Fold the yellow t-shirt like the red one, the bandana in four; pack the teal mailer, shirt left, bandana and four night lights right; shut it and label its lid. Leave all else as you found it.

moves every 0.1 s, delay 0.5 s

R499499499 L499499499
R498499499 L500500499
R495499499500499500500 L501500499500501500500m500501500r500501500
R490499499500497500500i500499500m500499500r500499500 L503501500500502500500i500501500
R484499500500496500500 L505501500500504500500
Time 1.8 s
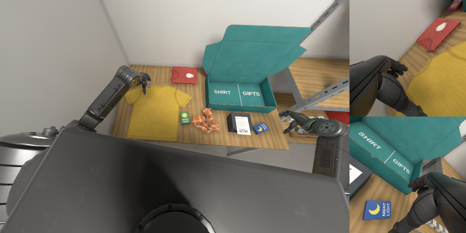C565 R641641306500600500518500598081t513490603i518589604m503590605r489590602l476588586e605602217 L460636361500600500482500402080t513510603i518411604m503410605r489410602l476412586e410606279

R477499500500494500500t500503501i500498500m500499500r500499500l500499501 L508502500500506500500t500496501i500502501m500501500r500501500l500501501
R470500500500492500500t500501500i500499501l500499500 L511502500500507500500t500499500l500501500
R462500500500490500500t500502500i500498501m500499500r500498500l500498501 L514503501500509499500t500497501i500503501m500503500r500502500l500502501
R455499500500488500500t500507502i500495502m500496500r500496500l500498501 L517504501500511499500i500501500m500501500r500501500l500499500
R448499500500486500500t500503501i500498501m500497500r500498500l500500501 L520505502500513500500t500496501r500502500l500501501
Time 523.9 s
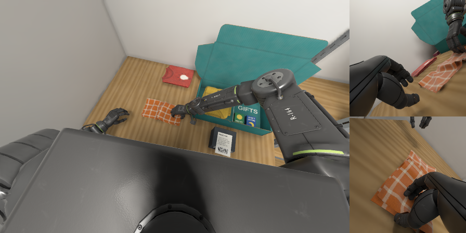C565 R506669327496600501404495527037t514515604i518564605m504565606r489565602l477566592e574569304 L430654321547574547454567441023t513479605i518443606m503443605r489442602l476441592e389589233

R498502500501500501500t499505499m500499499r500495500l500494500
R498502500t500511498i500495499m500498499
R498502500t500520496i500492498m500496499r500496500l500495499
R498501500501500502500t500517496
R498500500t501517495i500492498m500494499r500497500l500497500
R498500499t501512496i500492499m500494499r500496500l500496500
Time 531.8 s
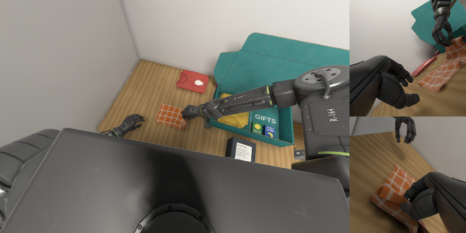C565 R519655319490599503406489531000t513536602i517549605m503548604r489544603l477546592e594560296 L454654311549574546452567443023t513479605i518443606m503443605r489442602l476441592e395593225

hold
hold
hold
R498498500
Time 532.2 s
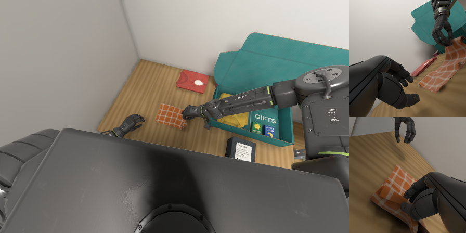C565 R519655319490599504406489532000t513536602i517549605m503548604r489544603l477546592e594560297 L454654311549574546452567443023t513479605i518443606m503443605r489442602l476441592e395593226

R495496501500500499500
R490493502499500497500
R485491504499500496500
R480490505498500495500
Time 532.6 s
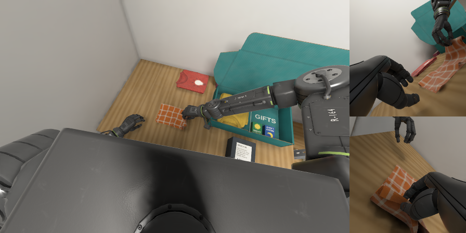C565 R519655319490599504406489532000t513536602i517549605m503548604r489544603l477546592e594560297 L454654311549574546452567443023t513479605i518443606m503443605r489442602l476441592e395593226

R477489506498499495500
R477491506498499494500
R477494506499499494500
R478497506498500493500
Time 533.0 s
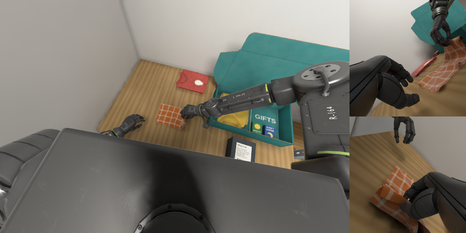C565 R517654319492600503406491532000t513536602i517549605m503548604r489544603l477546592e592558298 L454654311549574546452567443023t513479605i518443606m503443605r489442602l476441592e395593226

R478499507498500492500
R479501506498500491500
R479503506498500491500e453488506
R480505506498500491500e460495503
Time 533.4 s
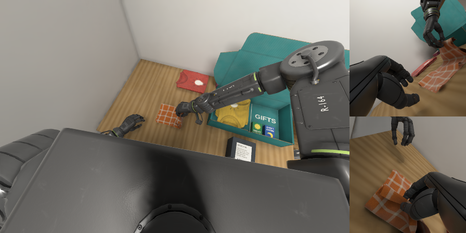C565 R509651321498600500405498531000t514537602i517549605m503548604r489544603l477546592e581551304 L454654311549574546452567443023t513479605i518443606m503443605r489442602l476441592e395593225

R481506506497500492500e466501501
R481507506497500492500e469506500
R481507505497500492500e472508500
R481508504497500492500e478515499
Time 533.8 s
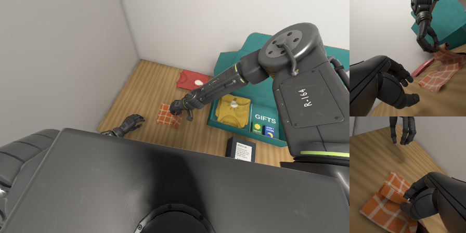C565 R502651324507600498405507531000t514537602i517549605m503548604r489544603l477546592e565545309 L454654311549574546452567443023t513479605i518443606m503443605r489442602l476441592e395593225

R482511504497500492500e488523498
R483513504497500491500e491533498
R484516504497500491500e491537496
R485517504498500492500e491537494
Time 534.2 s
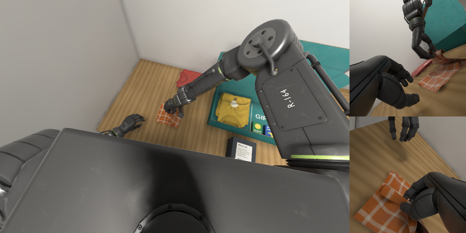C565 R496653326517598495407518531000t514537602i517549605m503548604r489544603l477546592e553544309 L454653311549574546452567443023t513479605i518443606m503443605r489442602l476441592e395593225

R487516503498500493500e489535493
R490513502499500495500e491528493
R494509501499500496500e493520494
R498505500e496512497
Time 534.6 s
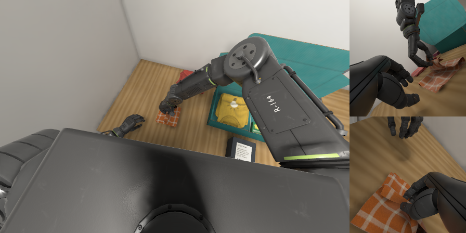C565 R490657328527596491409528530000t514537602i517549605m503548604r489544603l477546592e547552309 L454654311549574546452567443023t513479605i518443606m503443605r489442602l476441592e395593225

hold
hold
hold
hold
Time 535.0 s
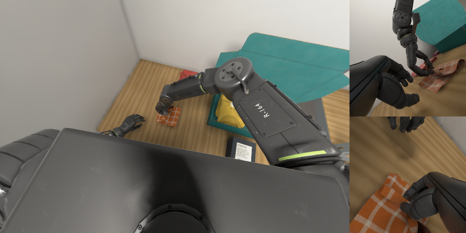C565 R486662329535593488411537529000t514537602i517549605m503548604r489544603l477546592e544563307 L454654311549574546452567443023t513479605i518443606m503443605r489442602l476441592e395593225

R500499499
hold
hold
hold
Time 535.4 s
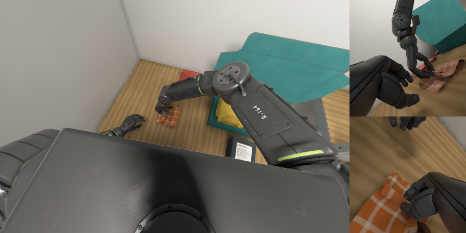C565 R486663329536593488412538529000t514537602i517549605m503548604r489544603l477546592e543566306 L454654311549574546452567443023t513479605i518443606m503443605r489442602l476441592e395593225

hold
hold
hold
R500500500
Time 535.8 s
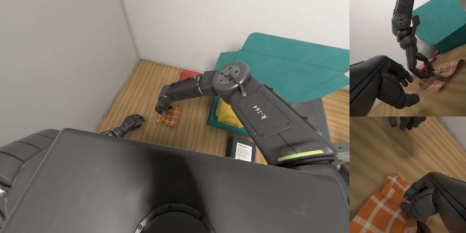C565 R486663329536593488412538529000t514537602i517549605m503548604r489544603l477546592e543566306 L454654311549574546452567443023t513479605i518443606m503443605r489442602l476441592e395593225

R498501500501500501500e501507498
R496502501e501510497
R494503501501500502500e500513496
R494504502e498513496
R493504502501500502500e496513496
R492504502e498513494
R492504502501501502500e498513494
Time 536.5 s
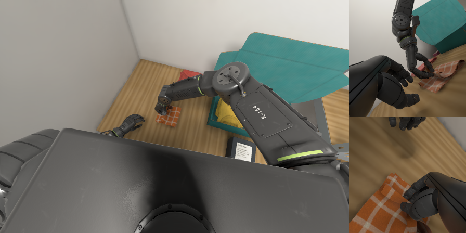C565 R485663329536593488412538529000t514537602i517549605m503548604r489544603l477546592e543567306 L454654311549574546452567443023t513479605i518443606m503443605r489442602l476441592e395593225

R494503501e498512495
R496503500501500502500e500510496
R497501500502500505500t501511495i500491497m501497499r500501500l500501500e506508498
R499501500503500508500t500499500i500497499m501501500r500505500l500505500
